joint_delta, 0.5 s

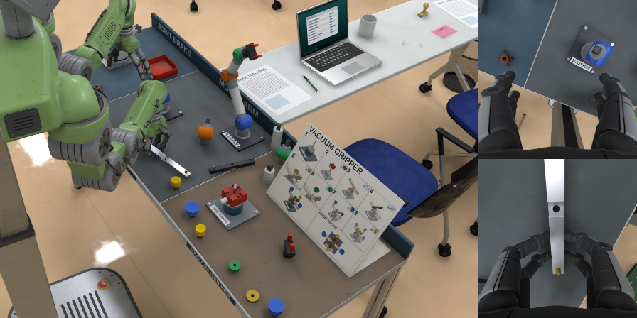R joints -50 21 36 33 145 109 -3, 417 206 18, -1 0 -100, -95 -31 1, 17, tips 18 -16 146, 18 17 146, -18 17 146, -18 -16 146. L joints 38 -8 86 33 126 142 -151, 440 476 185, 3 0 -100, 53 -85 1, 126, tips 18 74 147, 18 -74 147, -18 -74 147, -18 74 147. Torso joints 742. Base. Camera -127 -1156 1400, 40 60 -70, 87 -49 7

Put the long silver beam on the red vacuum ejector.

R501478555510468562467483t500523489i500469484m500469484r500531484 L500499501501500500500500 B500500500
